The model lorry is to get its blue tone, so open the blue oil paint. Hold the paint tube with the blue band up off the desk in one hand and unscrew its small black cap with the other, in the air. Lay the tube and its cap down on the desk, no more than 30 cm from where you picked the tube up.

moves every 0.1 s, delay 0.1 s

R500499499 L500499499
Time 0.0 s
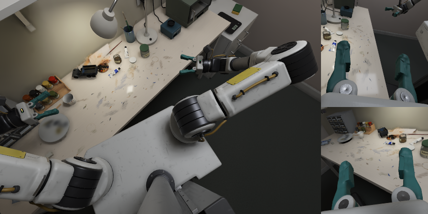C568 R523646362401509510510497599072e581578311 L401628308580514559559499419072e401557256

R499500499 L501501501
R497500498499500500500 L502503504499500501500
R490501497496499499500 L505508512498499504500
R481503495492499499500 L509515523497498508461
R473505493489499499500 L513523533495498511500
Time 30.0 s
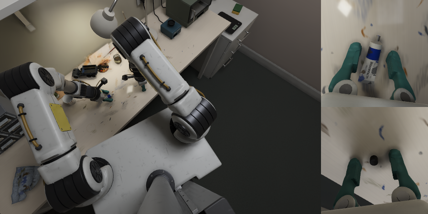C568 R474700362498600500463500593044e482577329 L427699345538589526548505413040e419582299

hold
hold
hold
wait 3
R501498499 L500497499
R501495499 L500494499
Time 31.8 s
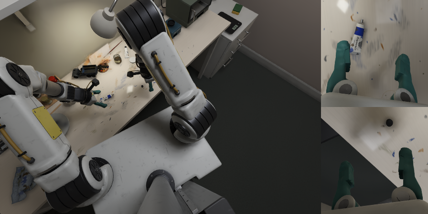C568 R486681356497600500463499593072e491559321 L424680332538589527548506413072e420563288

R506498498 L499498494
R502499500 L500499498
hold
hold
hold
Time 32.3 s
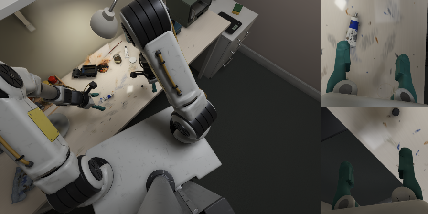C568 R489680354498600499463500593072e493557320 L424679328538589526548505413072e420561286

hold
hold
hold
hold
hold
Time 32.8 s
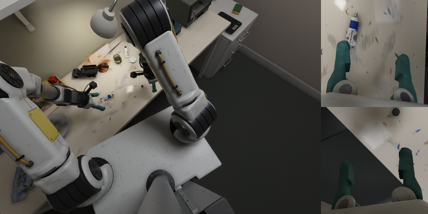C568 R489680354498600499463500593072e493557320 L424679328538589526548505413072e420561286

hold
hold
hold
hold
hold
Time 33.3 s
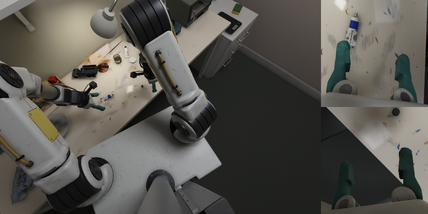C568 R489680354498600499463500593072e493557320 L424679328538589526548505413072e420561286

done
